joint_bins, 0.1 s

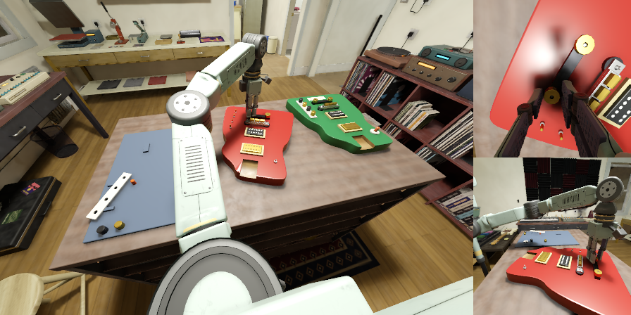R joints -7 105 88 54 79 101 37, 838 -230 75, 0 0 -100, -100 -9 0, 30. Torso joints 617. Base. Head -14 48. Camera 232 -19 465, 65 -16 -74, -24 -97 0

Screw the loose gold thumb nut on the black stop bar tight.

128 129 129 128 126 127 88 63 128 128 128 128 128 128
